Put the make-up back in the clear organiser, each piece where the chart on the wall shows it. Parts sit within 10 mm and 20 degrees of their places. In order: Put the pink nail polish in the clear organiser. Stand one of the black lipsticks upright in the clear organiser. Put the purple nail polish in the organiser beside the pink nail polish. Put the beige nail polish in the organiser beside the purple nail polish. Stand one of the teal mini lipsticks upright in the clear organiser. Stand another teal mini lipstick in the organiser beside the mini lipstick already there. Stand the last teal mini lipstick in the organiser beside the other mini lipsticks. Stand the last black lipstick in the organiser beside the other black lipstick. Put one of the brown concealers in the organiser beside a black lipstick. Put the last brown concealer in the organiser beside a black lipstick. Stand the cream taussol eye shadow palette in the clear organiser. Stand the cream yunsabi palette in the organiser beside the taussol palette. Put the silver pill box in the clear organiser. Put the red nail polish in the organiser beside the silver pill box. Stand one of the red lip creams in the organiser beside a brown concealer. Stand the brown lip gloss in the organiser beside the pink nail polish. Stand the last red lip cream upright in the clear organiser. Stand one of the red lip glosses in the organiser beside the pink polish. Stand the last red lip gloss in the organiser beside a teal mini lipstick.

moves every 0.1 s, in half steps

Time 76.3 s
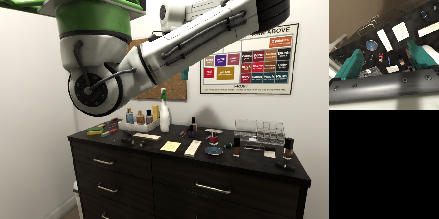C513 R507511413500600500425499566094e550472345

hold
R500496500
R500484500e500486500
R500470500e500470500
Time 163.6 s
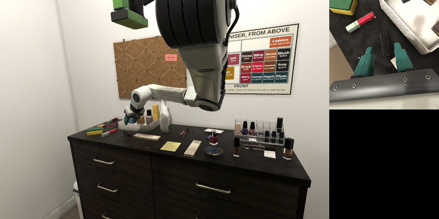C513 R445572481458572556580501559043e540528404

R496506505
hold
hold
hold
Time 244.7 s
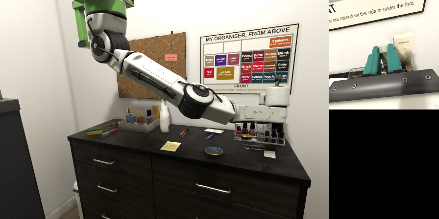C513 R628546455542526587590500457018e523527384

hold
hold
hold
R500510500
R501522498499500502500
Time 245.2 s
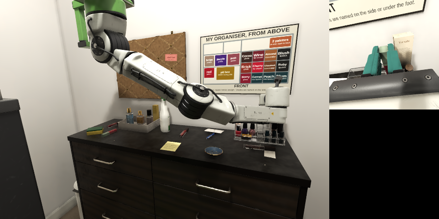C513 R628547455542526587590500457018e523527384

R500532500
R500536500
R500538500
R500534500
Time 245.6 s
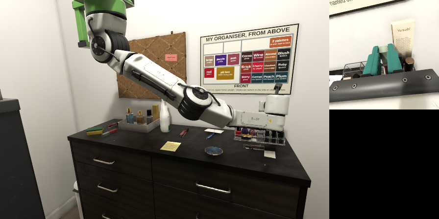C513 R628555455541527587590500457018e523529388

R499524502
R500514500
R501506498
R498504499500500500518
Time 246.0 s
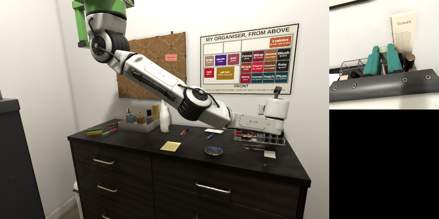C513 R628558455541527587590500457018e523530390

R500502500
R500502500
hold
hold
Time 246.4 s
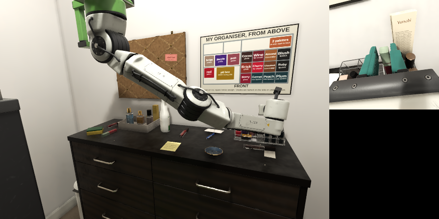C513 R628558455541526587590500457032e523531390

hold
hold
hold
R488492477
R478486451500502500500
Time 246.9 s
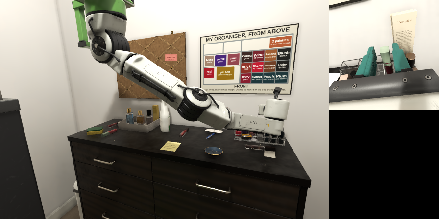C513 R627558454541527587590500457036e522531388

R479486425492512504500
R485492415484520510500
R493500398476532516500
R504510389468544523500e475436396
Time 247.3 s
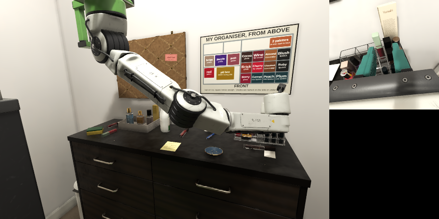C513 R624556436552538577583500444036e514530370

R509516396467548527500e496406408
R514520408473546530500e517390436
R517526420476546532500e537382468
R519528424476548535500e549378497
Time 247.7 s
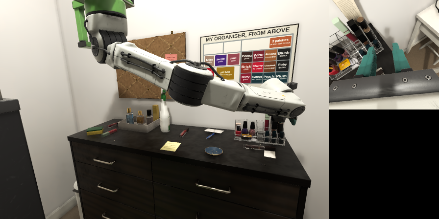C513 R627561416562564546559500419036e516508356

R522530430477554543500e563390534
R521534437479562550500
R513530456484566554500
R504526477491564555500
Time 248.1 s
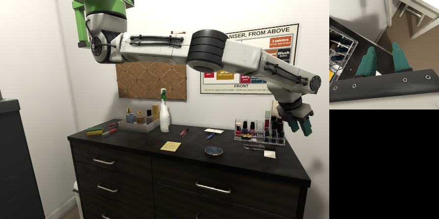C513 R631568402548587510520500402036e530491368

R484520510497562554500
R463518542502560554500
R445512566506552546500
R434510580509542539500
